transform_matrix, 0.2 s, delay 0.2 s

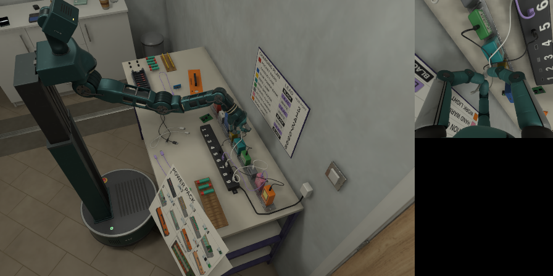R 728 -276 173, 31 0 -95, -48 86 -15, 6, tips 0 -8 136, 14 8 152, -8 4 137. Base. Camera 221 -1145 1298, 22 60 -77, 94 -34 1
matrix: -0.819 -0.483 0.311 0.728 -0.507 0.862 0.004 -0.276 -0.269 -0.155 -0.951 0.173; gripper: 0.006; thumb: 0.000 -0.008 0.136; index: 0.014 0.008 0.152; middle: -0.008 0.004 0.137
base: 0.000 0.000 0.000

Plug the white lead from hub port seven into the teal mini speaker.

matrix: -0.820 -0.481 0.311 0.728 -0.505 0.863 0.003 -0.276 -0.270 -0.155 -0.950 0.137; gripper: 0.002; thumb: 0.000 0.003 0.127; index: 0.013 0.008 0.152; middle: 0.008 -0.004 0.122
